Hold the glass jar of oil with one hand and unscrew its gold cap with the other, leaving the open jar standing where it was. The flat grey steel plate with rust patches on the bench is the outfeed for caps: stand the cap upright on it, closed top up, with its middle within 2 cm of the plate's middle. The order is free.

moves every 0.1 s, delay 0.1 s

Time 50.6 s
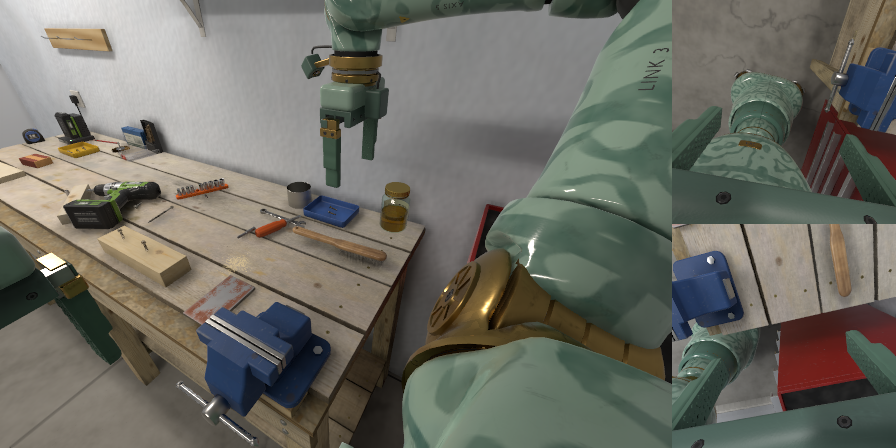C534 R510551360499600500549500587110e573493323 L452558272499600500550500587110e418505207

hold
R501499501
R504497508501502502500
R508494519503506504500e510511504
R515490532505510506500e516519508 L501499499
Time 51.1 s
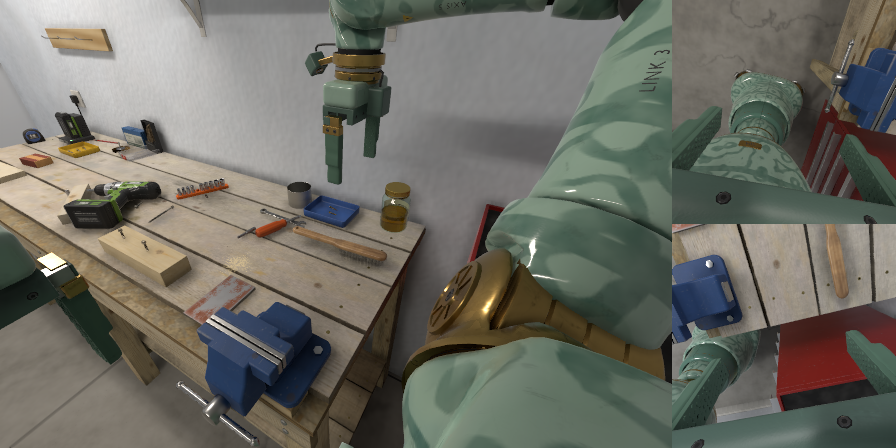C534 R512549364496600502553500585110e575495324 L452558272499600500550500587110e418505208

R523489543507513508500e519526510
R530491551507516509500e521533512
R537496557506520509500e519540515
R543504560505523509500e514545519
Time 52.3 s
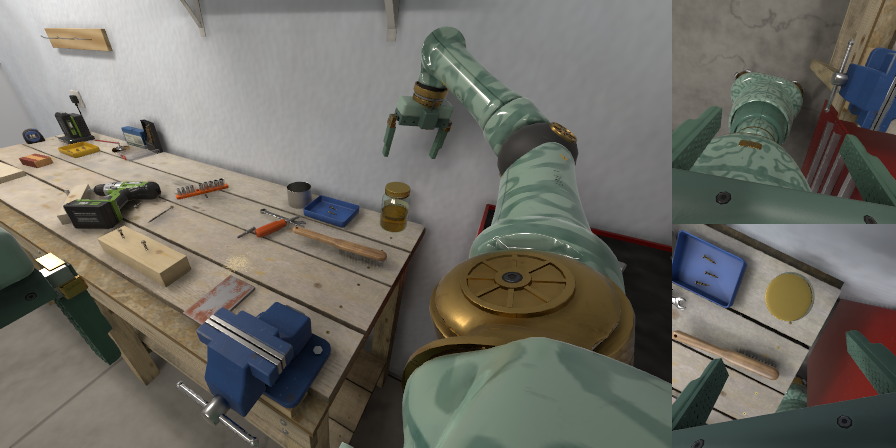C534 R549571424489598514599510509110e570542350 L452557272499600500550500587110e418505207

R496513510495511493500e470505513 Le500500499
R495507507497509493500
R497501504498507495500
R498501501499504497500
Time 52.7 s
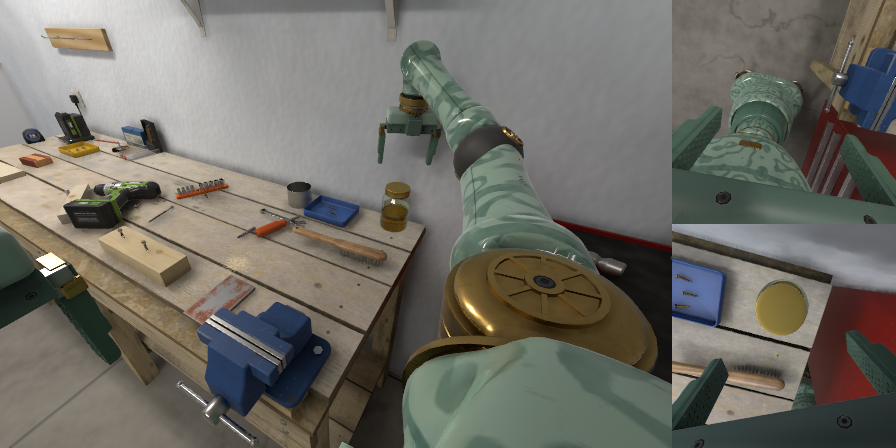C534 R547575427499600508600502494110e558543355 L452557272499600500550500587110e418505207

hold
R500500500500500499500
hold
hold
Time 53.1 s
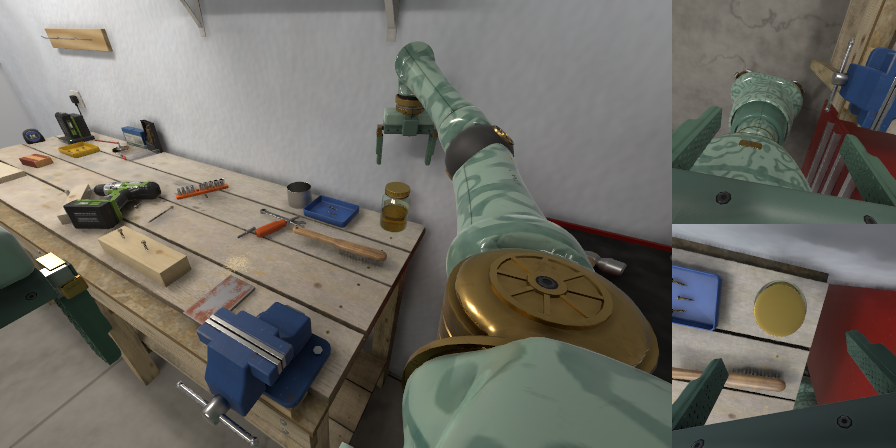C534 R547575427501600508600500493110e557543355 L452557272499600500550500587110e418505207

hold
R501504501 L499501502502501501500
R501511504 L497503504504503501500
R500520507501500500500 L495506507506505501500
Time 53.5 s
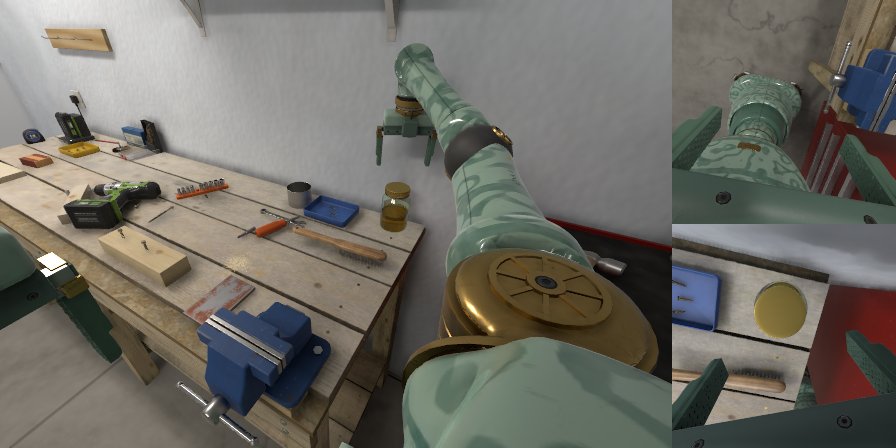C534 R547578428501600508600500493110e556544356 L451558273498600503552498586110e417506207

R500528510 L492509510508507502500
R501532510502500500500 L490510512511509504500
R501532509 L490512514513511504500
R501526506 L489512515513511504500
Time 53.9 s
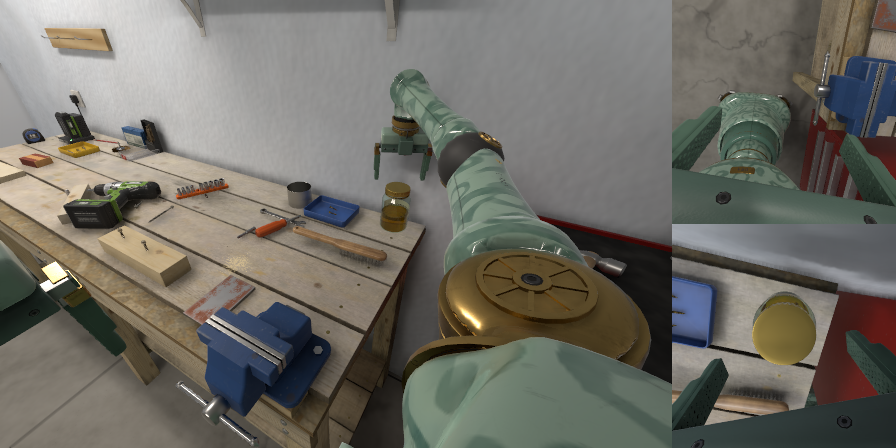C534 R547591432501600509600500493110e554547356 L447563278495598519563488577110e413510204

R500520504 L489512515513511504500
R501513502 L489512515513511504500
R500506500501500500460 L489511515513511504500
R500502500500500500460 L490511514513511504500
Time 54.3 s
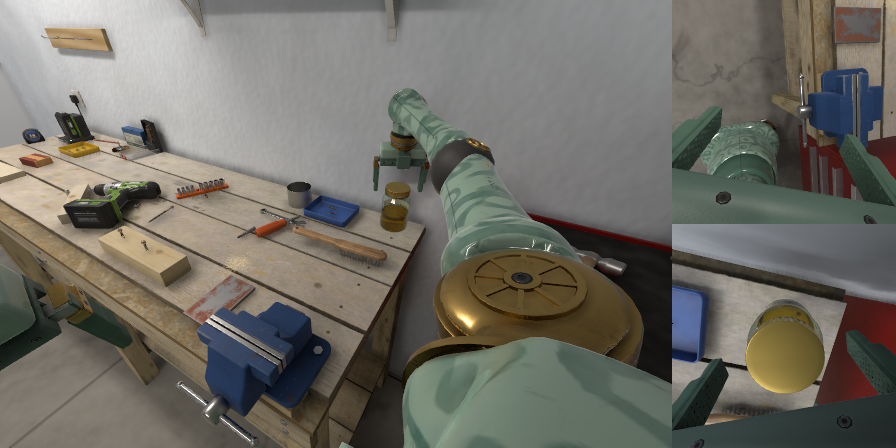C534 R547598434501599510600500493092e554549356 L442568285495592538576479561110e408517201

R500500500500500500460 L491511514512510504500
R500499500500500500460 L491510513512509503500
R500499499500500500490 L492508511510508503500
R500499499500500500490 L494505507507506502500
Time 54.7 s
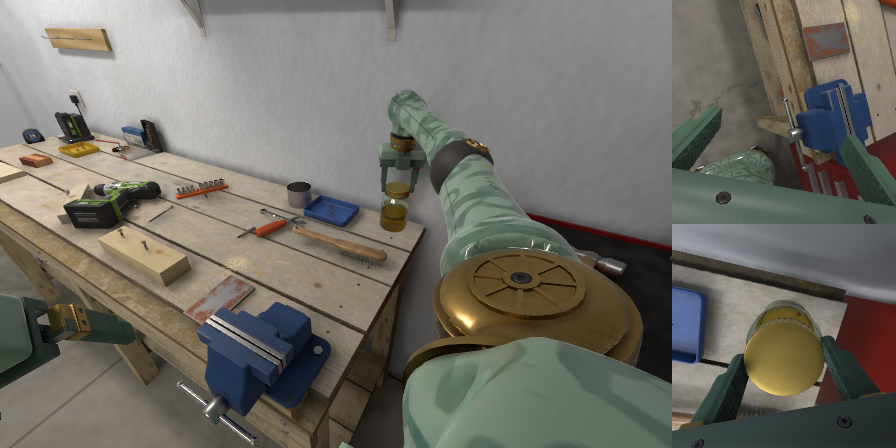C534 R547598434501600510600500493067e553549356 L439573291497584554585474546110e404525198

R500499500500500500490 L497503504505504501500
hold
hold
hold
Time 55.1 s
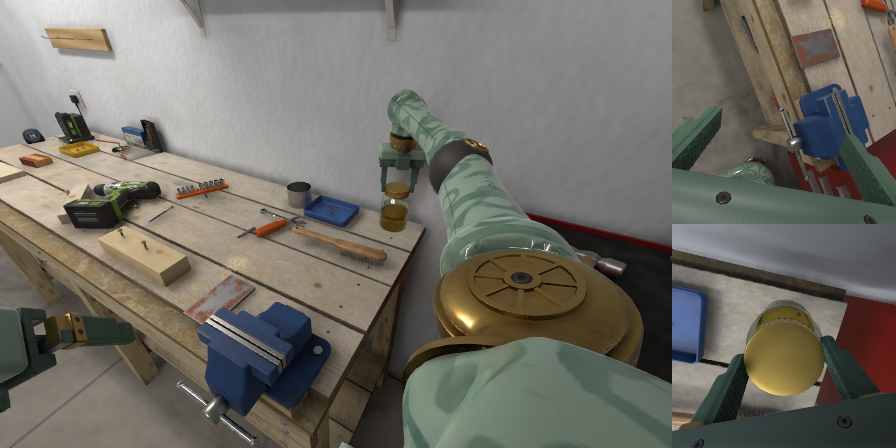C534 R547598434501600509600500493066e552549357 L438574292498582558587473541110e403527196

L500500500
L500500500
hold
hold
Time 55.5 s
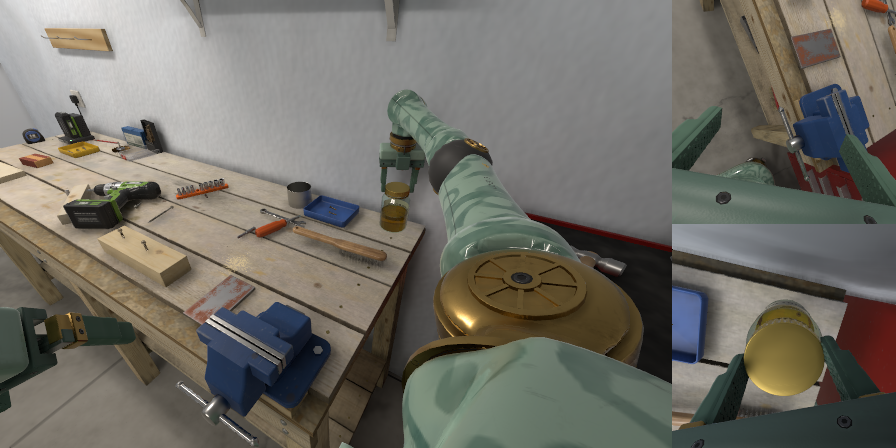C534 R547598434501600509600500493066e552549357 L438574292498582558587473541110e403527197

hold
hold
R500499499 L500499499
hold
hold
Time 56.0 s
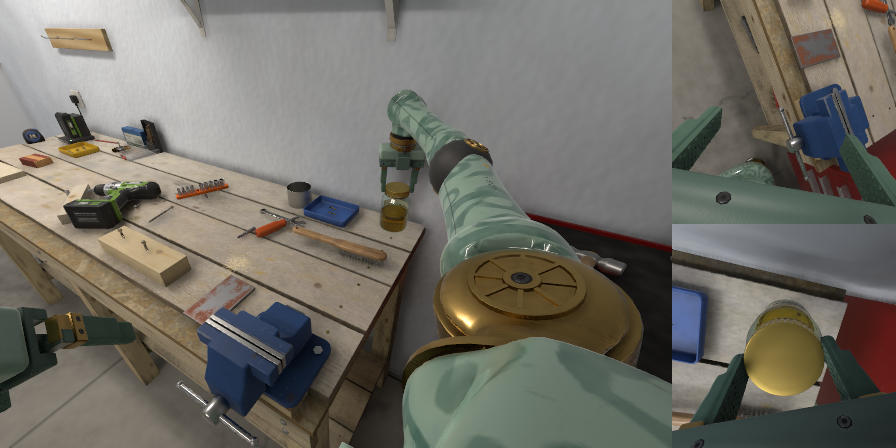C534 R547598434501600510600500493066e553549356 L438574292498582558587473541110e403527196

hold
R500492499 L500500500501501501500
R500483499 L499501501502502501500
R500471499 L498502502503502501500
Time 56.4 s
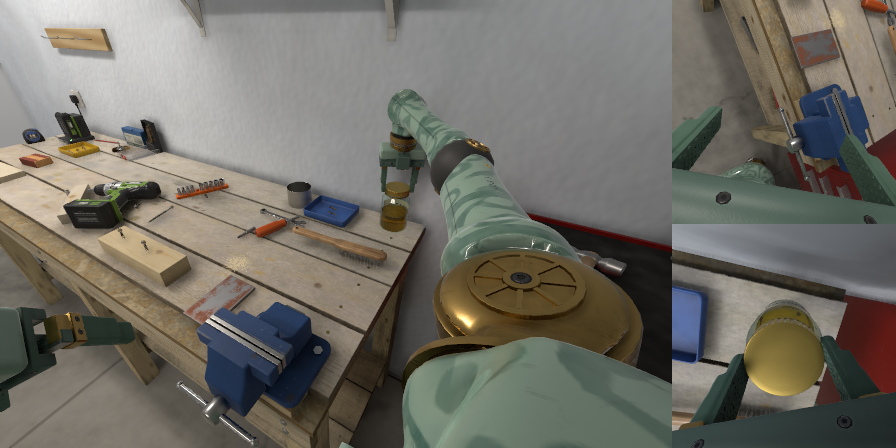C534 R547596433501600509600500493066e552548356 L437574292498581558588473540110e403527196

R497461497501501501500 L497503504504503501500
R488458490 L496505506506505502500
R479461482 L495506507508506502500
R469471474501500501500 L494506508509507502500
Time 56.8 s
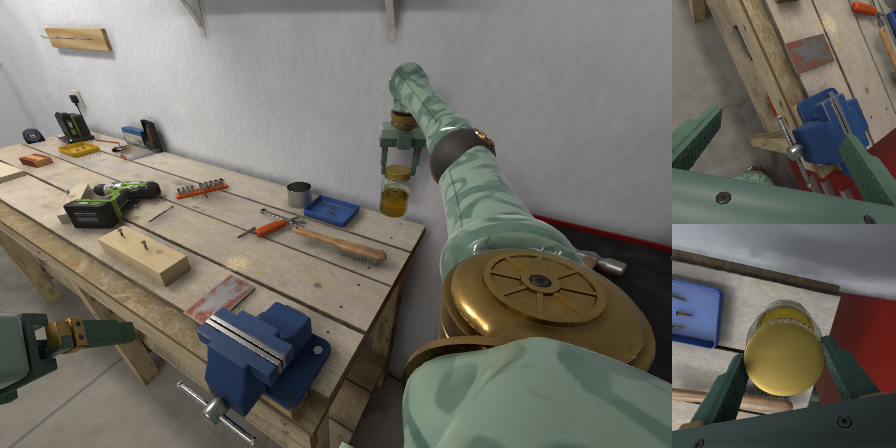C534 R543580431500599510600501492066e555545356 L436576295500577564590473533110e401532194

R463482468 L493507508509507503500
R461490465 L493507509509507503500
R460494465 L494506509509508503500
R459497464500501502500 L494506509509508503500
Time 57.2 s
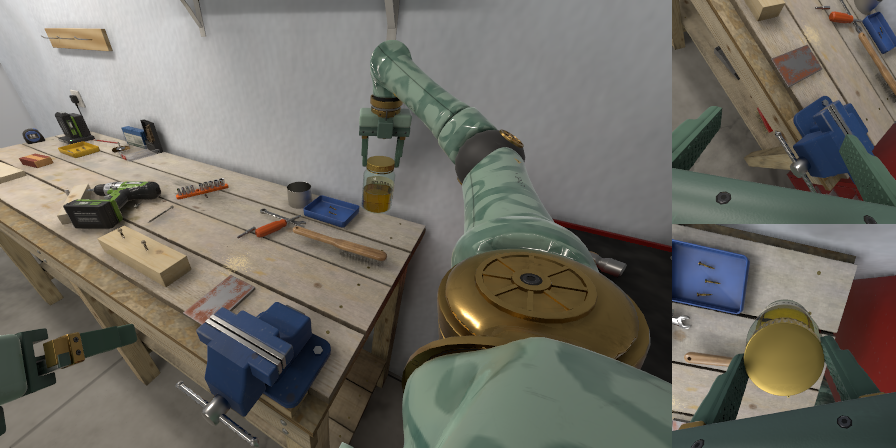C534 R527573417500599512600501492066e563545353 L433579299505568573594473519110e400540192

R459499464 L494507509509507502500
R460500464 L494507508509507502500
R458501464 L493506508509507503500
R458501465499500501500 L494506508509507503500
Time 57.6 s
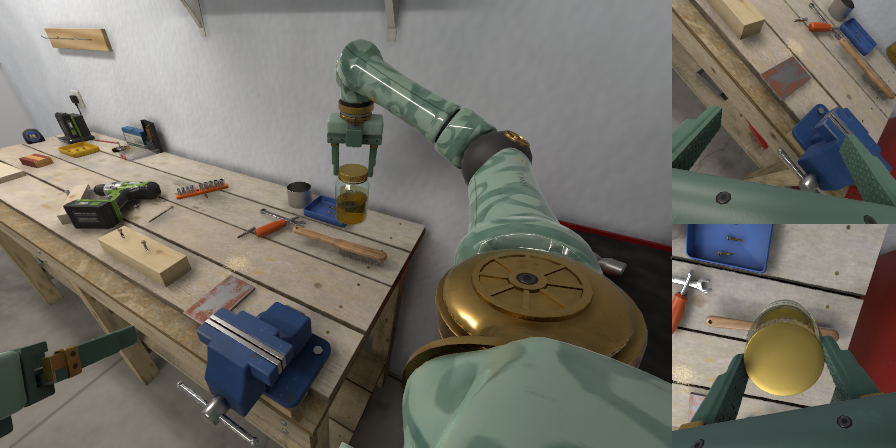C534 R510573402499599512600502491066e562546354 L430582303512558581597475504110e399547190

R459500465500500502500e487500505 L494506508509507502500
R460500464e484499505 L494506508509507502500
R459500463 L495507508509508503500e501505502
R459501464500500501500 L495507508509508503500e501496505
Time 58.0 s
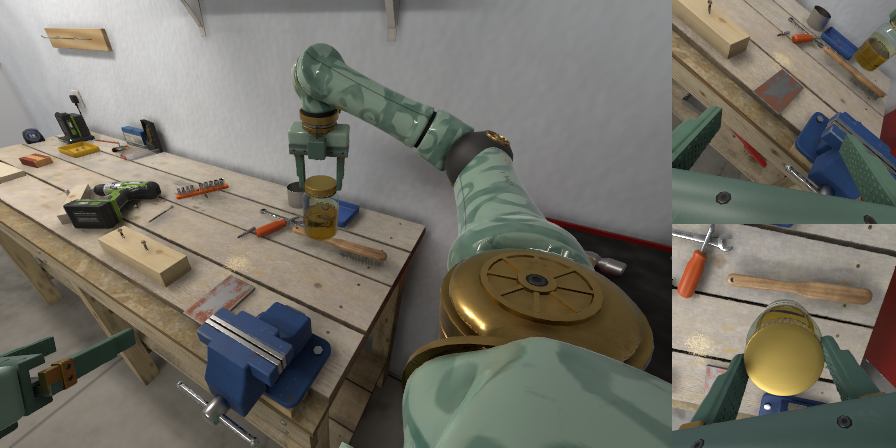C534 R492574387498599512599504490066e554546356 L428585307519547586597479490110e399552190

R460500466 L495506510509507502500e501488508
R468499472 L499505511508504502500e504460522
R475499477500500501500 L495502506506503502500e512438529
R479499480 L493500501505504502500
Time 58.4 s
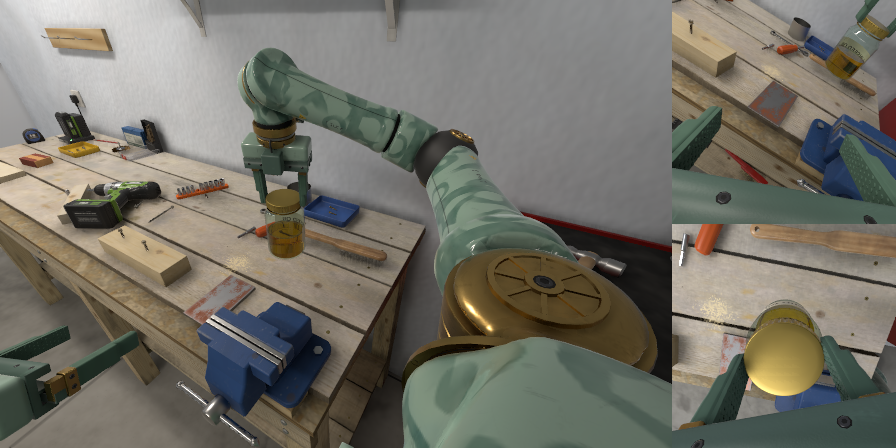C534 R476575374497599513599504490066e544546358 L427589312526537589596485478110e402536198

R475500478500501501500 L494503501505505502500
R466499471e471494501 L494506505507506502500
R461499466500500501500e466487499 L495507507508507502500
R460499466e463487497 L495506508509508503500
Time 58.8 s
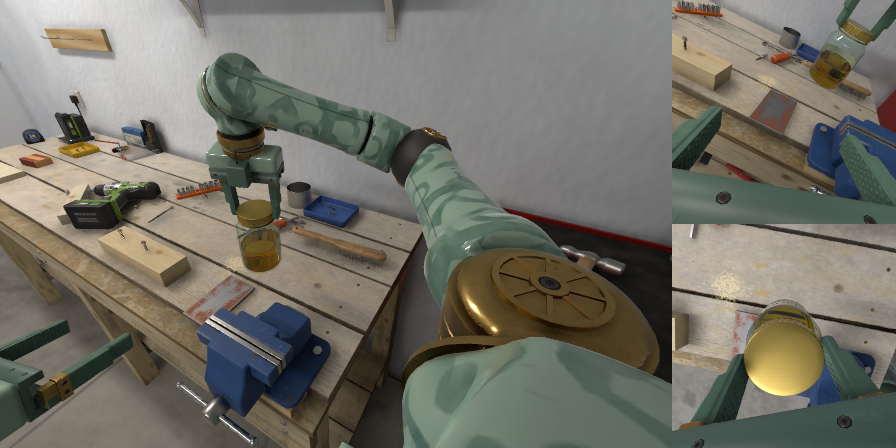C534 R463575363496599513599505489066e531543358 L424591314533530590594490469110e404535204

R461499466e462489495 L495506508509508503500
R461500465501500501500e463489493 L494508507509507503500
R461499467 L494507507509506503500
R464499469500500501500 L496506506508506502500
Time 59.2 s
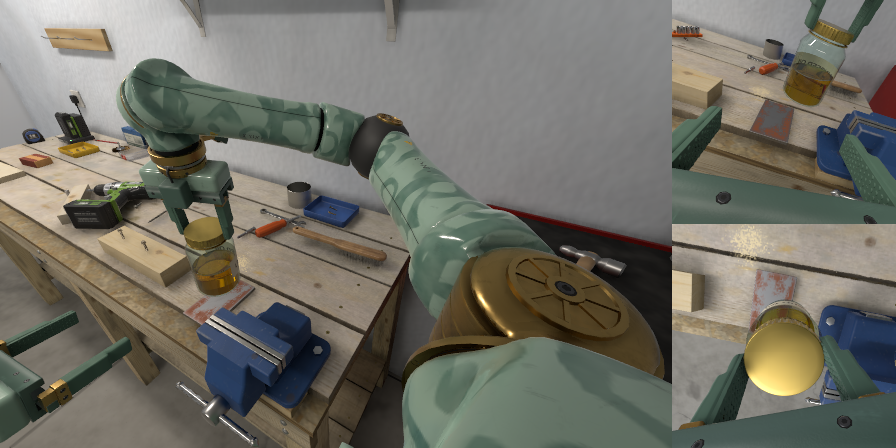C534 R445576348496599513599506489066e514539355 L421594317543519588590499457110e406543209

R469499472500500502500 L496504506507506502500
R475499478 L497504505506505502500
R482498483 L498503503504503502500
R488498488 L499502501503502501500e502512502
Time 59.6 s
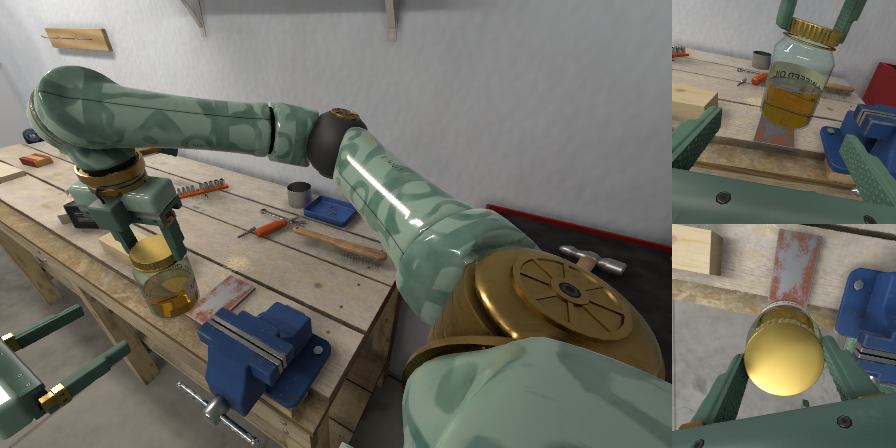C534 R432576337494599513599507489066e502537350 L419596320550512586586506449110e408550213

R493498493 L500501500
R497499497
hold
L501499500
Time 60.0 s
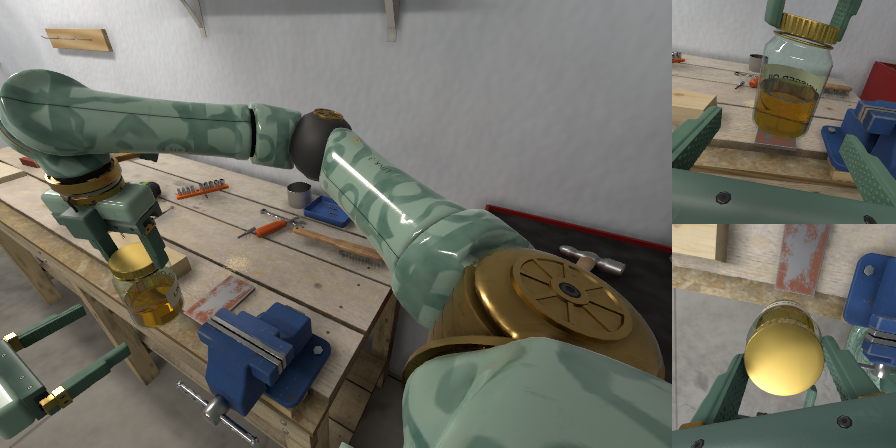C534 R429576335494599513599507489066e500537349 L419597320551511585585508448110e408553214

hold
hold
L503500504
L507501510
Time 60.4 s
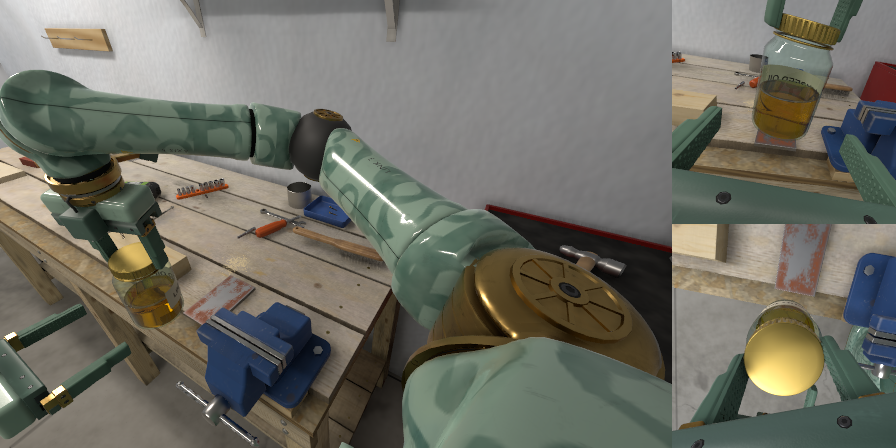C534 R429576335494599513599507489066e500537349 L419597321551511585585508448110e409553214

L513502518
L517503525
L519503528
L518503528
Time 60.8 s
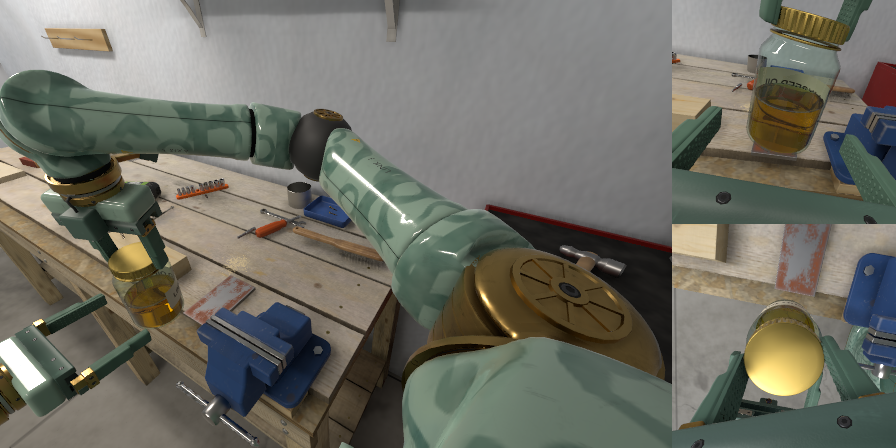C534 R429576335494599513599507489066e500537349 L425598330551511585585508448110e415557223

L515502524e519516519
L511502518e515516513
L507501510e509510508
L504500505e505506505
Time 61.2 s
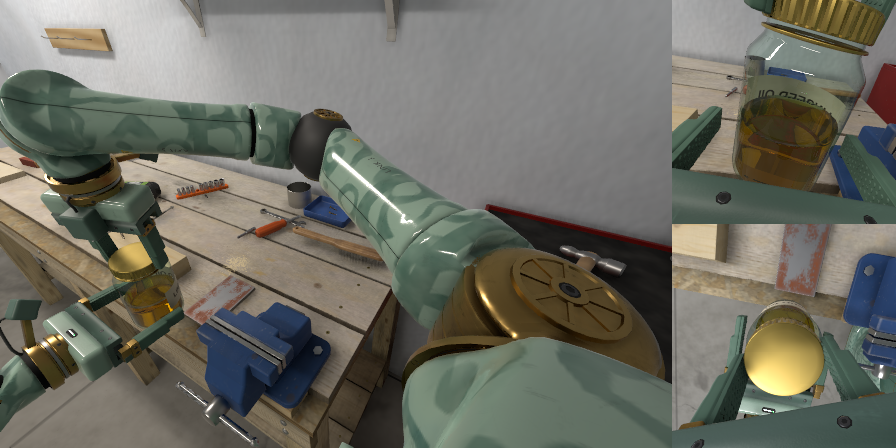C534 R429576335494599513599507489066e500537349 L431599339551511585585507448110e422563229

L502500502
hold
hold
L500499499500500500460
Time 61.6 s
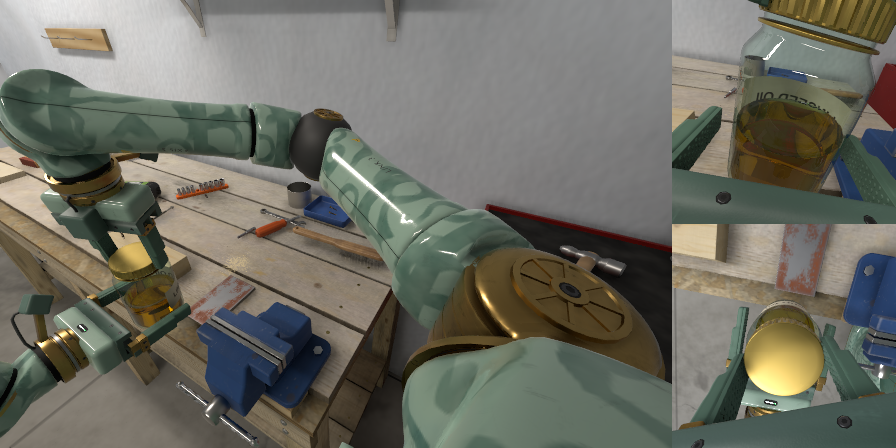C534 R429576335494599513599507489066e500537349 L431600340551511585585508448110e423563230

L500499499500500500460
L500499500500500500460
L501499500500500500490
R501498499500501500500 L501499499500500500490
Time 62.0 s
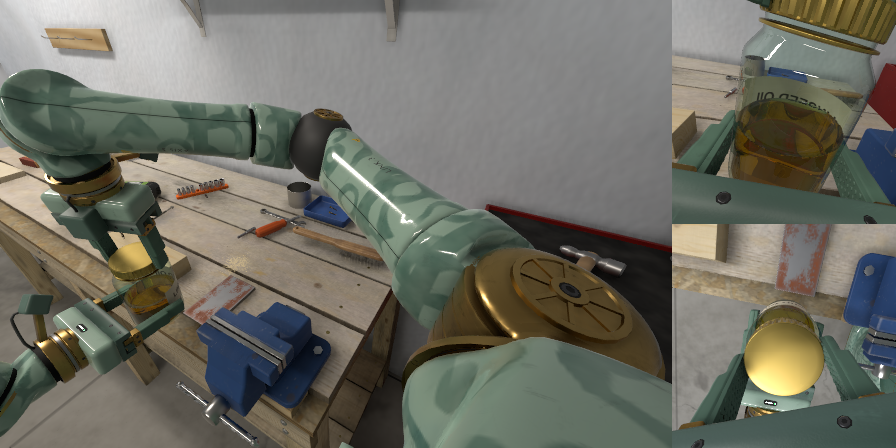C534 R429576335494599513599507489066e500537349 L431599340551511585585508448078e423563230

L501499499500500500490
hold
hold
R501498499501494500500
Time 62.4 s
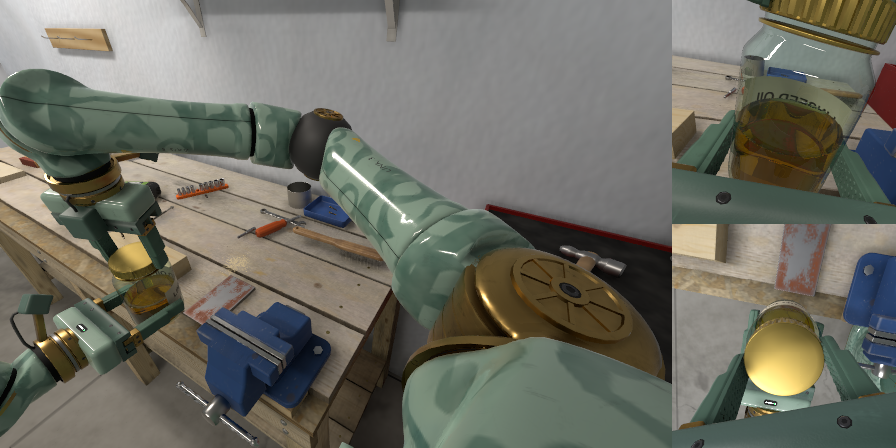C534 R429576335494599513599507489066e500537349 L431599340551511585585507448078e423563230

R501498499501486500500
R501498498502475499500
R501497498502465498500e501515502
R501497498502455497500
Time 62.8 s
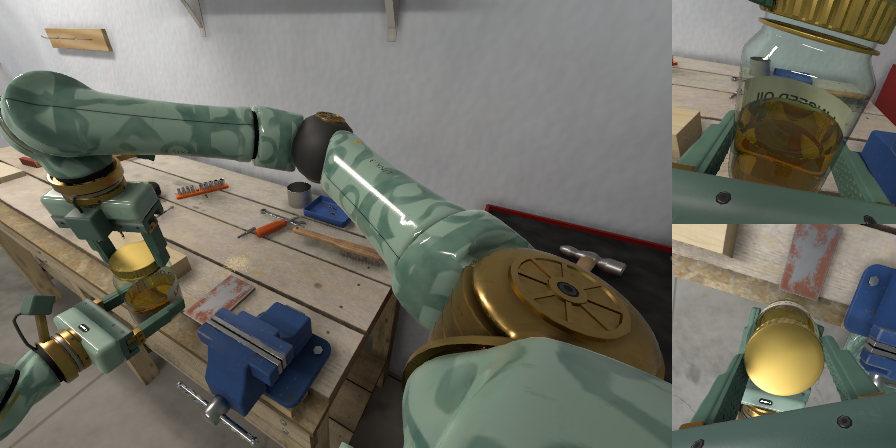C534 R429576335491599514599507511066e500541350 L431599341548510587587509451078e422563229

R501497498503448497500
R502497498503446497500 L502499498500503500500
R502498498503449498500e500521500
R501498498503449498500
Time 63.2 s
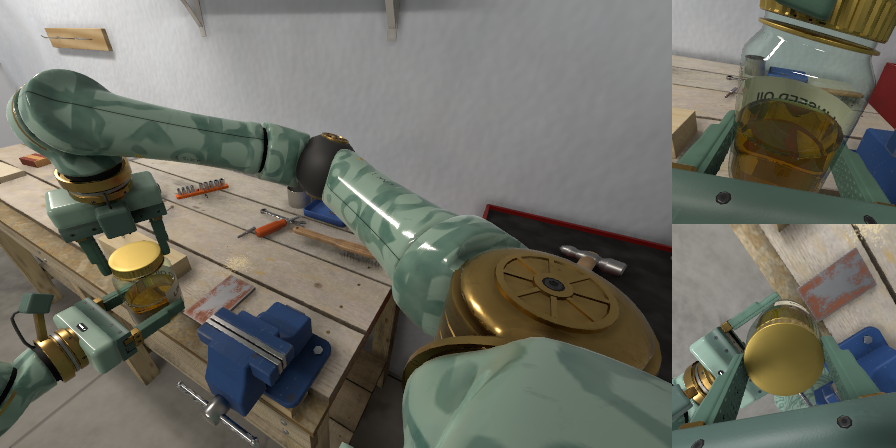C534 R429576335485598511565501576066e501549350 L432599340551511585585508448078e423563230

R500498499502449497500
R501497499502449497500
R501498499503449497500e500505499
R501498499503448497500e500500500
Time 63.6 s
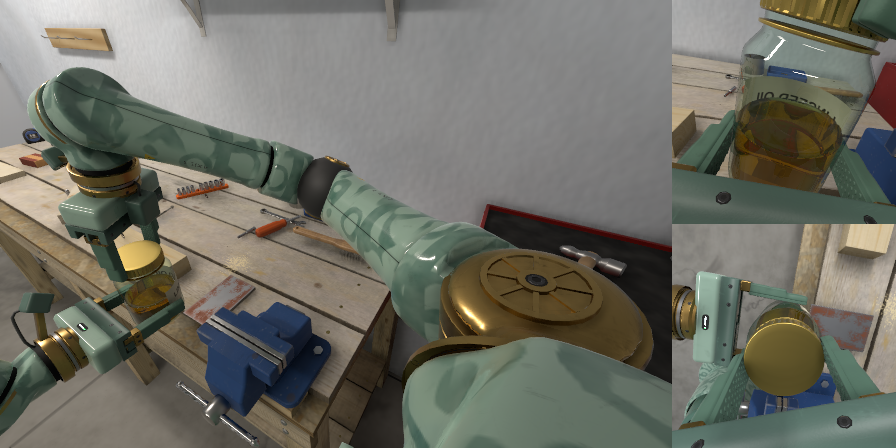C534 R429576335482598503493495600066e501555350 L432599340551512585585507448078e423563230

R502497499503449497500e499496500
R501497499503449497500e499494500
R501497499503449497500e497492499
R501498499503449497500e496490499
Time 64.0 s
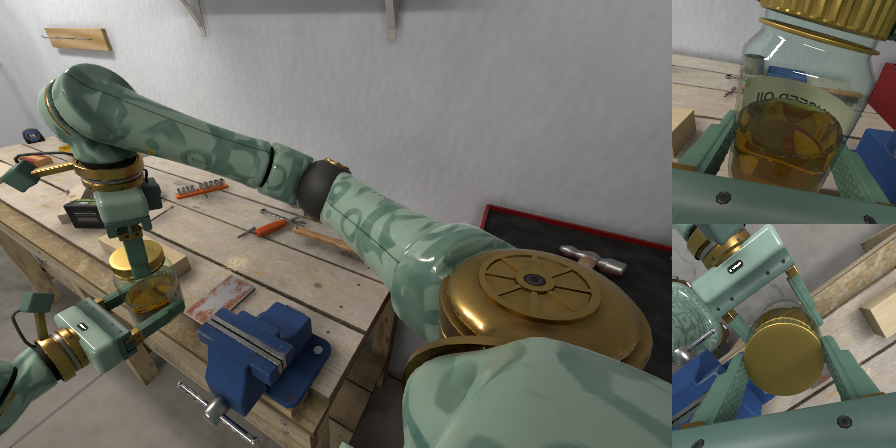C534 R429576335486599496424491565066e500554349 L431599340551512585585507448078e423563230

R502498499503449497500e496488499 L500499499
R502497500504449497500e494487498
R502496500504449497500e495484498
R502496500504449496500e494484497
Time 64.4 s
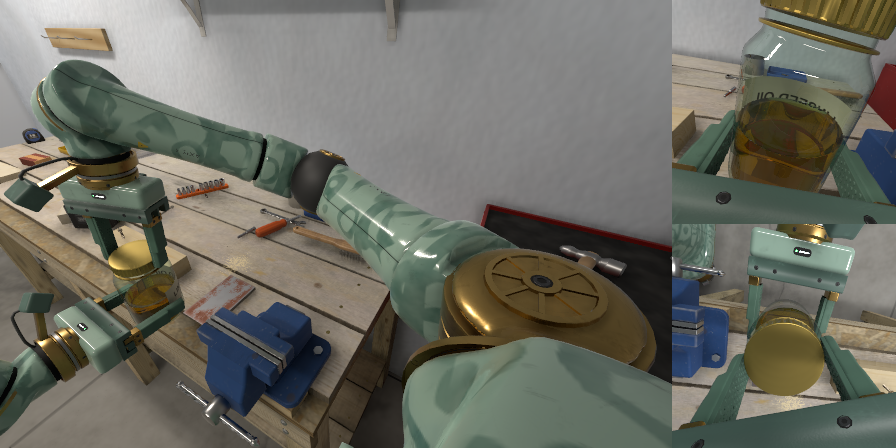C534 R429575335492600494401492492066e499549349 L431599340551511585585507448078e423563230

R501496500504449496500e495481497
R501495500504449497500e495483497
R502494500504449497500e495486497
R502494500504449497500e496487497
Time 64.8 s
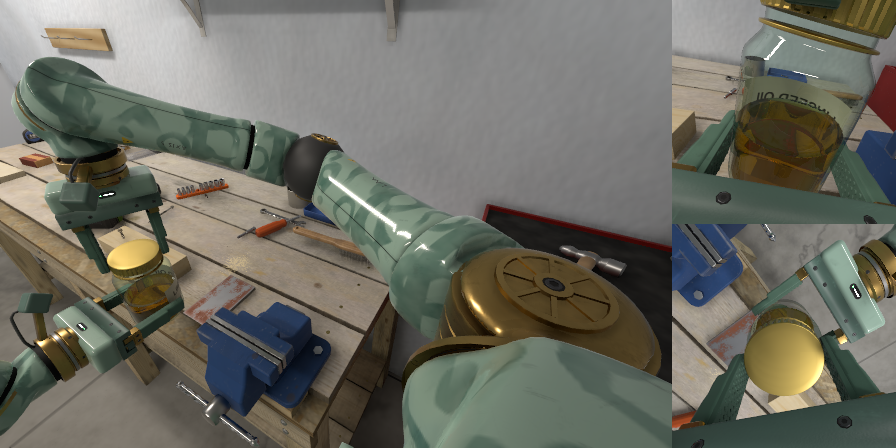C534 R429575335499600497435497424066e497544348 L431599341551510585585507448078e423563230

R501494500504449497500e496488497
R501494500504448497500e496489497
R501494500504450497500e498490498
R501495499503458497500e500494499
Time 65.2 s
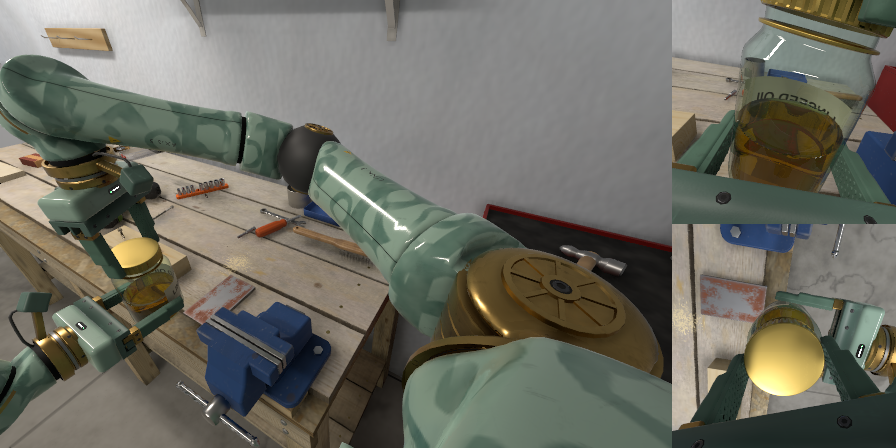C534 R430574335502600504507504400066e496540347 L431600340551511585585508448078e423563230

R501498499502468498500e500502500
R501499499501482499500
hold
hold
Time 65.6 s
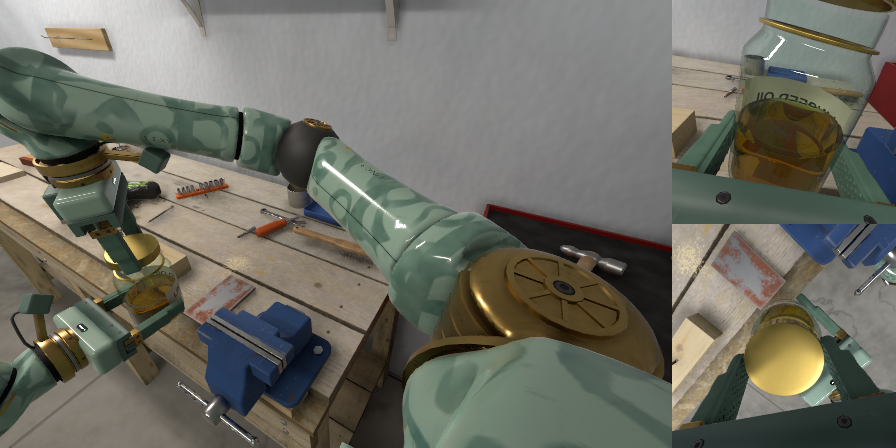C534 R430573335502600508545507411066e496540347 L431599340551511585585508448078e423563230

R500500499500500500500
hold
R501498499
R502493499
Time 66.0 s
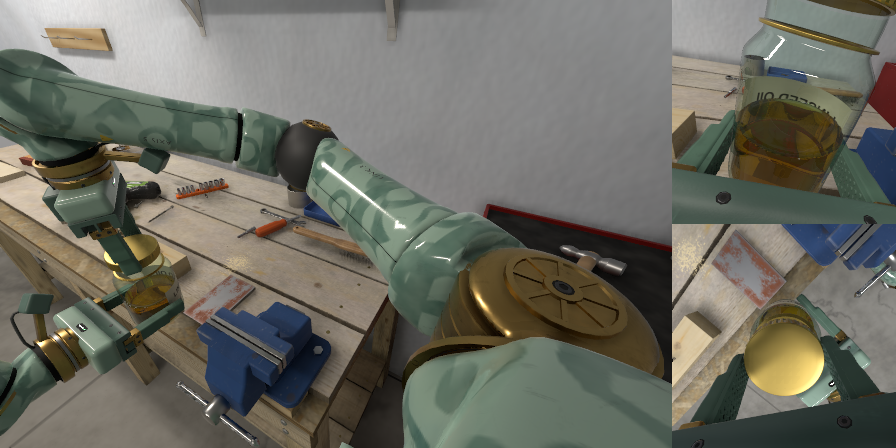C534 R430573335502600508545506411066e495540347 L431599340551511585585508448078e423563230

R502487500500501500500e504488500
R505479504500504501500e508478501
R508474511499510502500
R514482524498524503500
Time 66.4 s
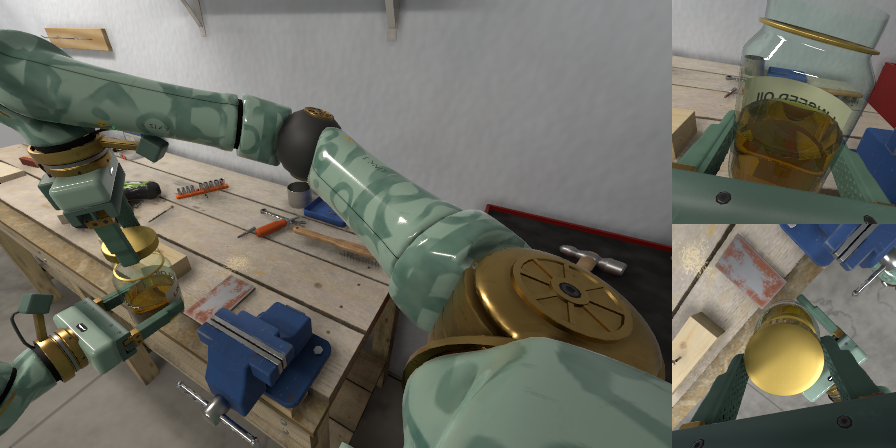C534 R431566336501600508541507409066e498532347 L431599340551511585585508448078e423563230

R519494535497536504500
R521507538496544504500
R519517535496547503500
R514528527496548503500
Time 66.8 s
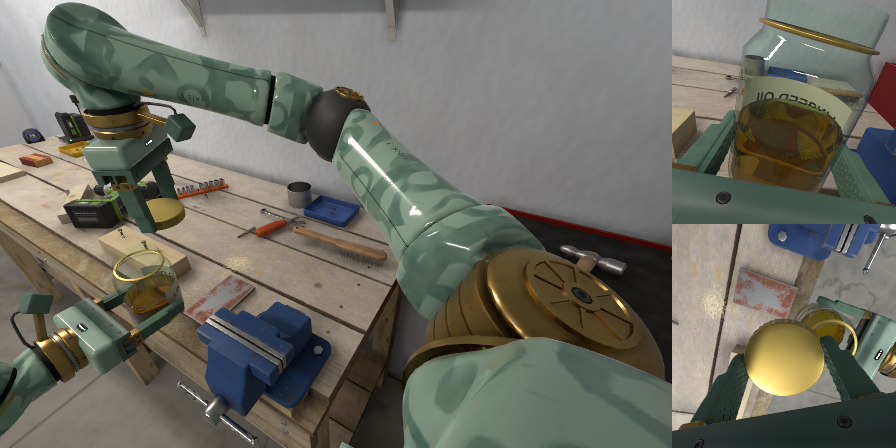C534 R439566351499600502485502401066e509532352 L431599340551511585585508448078e423563230

R511537520496548503500
R508542513496548502500
R506544508495548501500
R505543507495548500500
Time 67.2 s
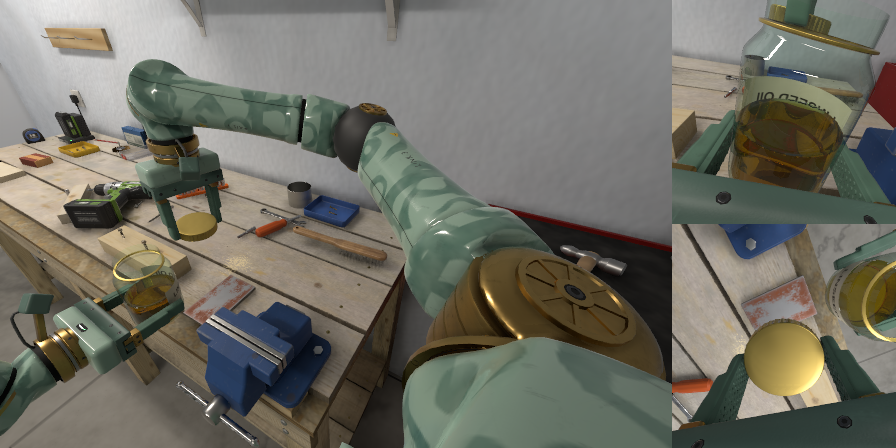C534 R443583359496600496422494438066e517539356 L431599340551511585585508448078e423563230

R505539508496548499500
R505534507496548498500
R505529507497548498500
R504523507497548498500
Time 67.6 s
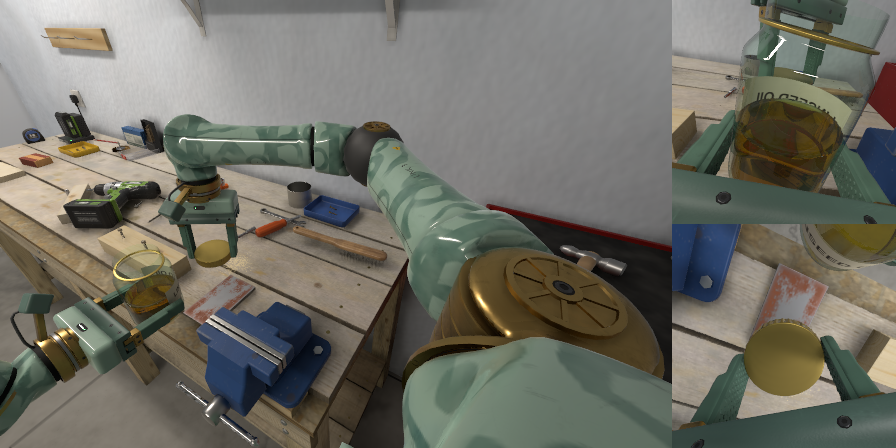C534 R444599363494600493400495507066e520544357 L431599340551511585585508448078e423563230

R504517506497546497500
R503511504498535498500
R502506502499521499500
R502503500500510499500
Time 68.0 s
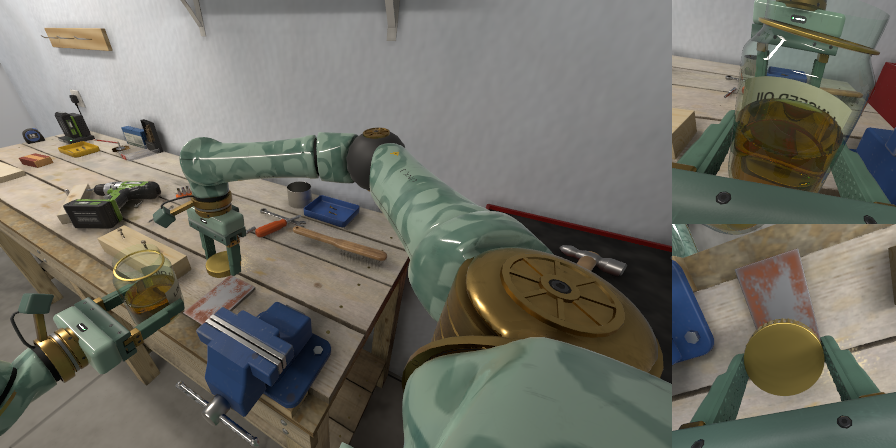C534 R446607365493599493422499562066e520546357 L431599340551511585585508448078e423563230

hold
hold
hold
R498504497
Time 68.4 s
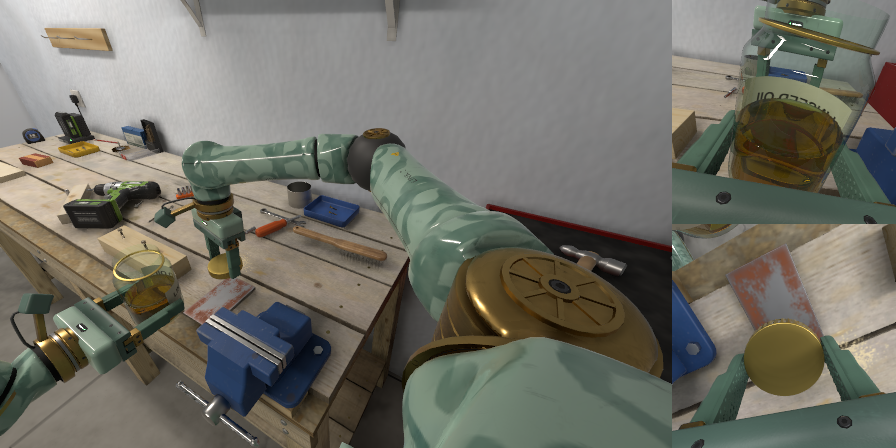C534 R446607366494600493425500567066e520546357 L431599340551511585585508448078e423563230

R496510494
R492519490
R490526487
R492527488e490510497
